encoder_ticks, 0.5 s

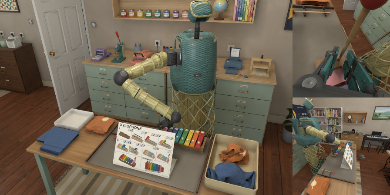R joints 91 46 52 119 97 97 31, 423 -301 119, -54 -46 -70, -65 76 0, 24. Torso joints 785. Base. Camera 2045 -275 1266, -87 -7 -48, -6 100 -5
3080,2576,2644,3403,3152,3146,2402,24,785,0,0,2048

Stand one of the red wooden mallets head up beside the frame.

3082,2584,2643,3408,3147,3141,2398,1,785,0,0,2048
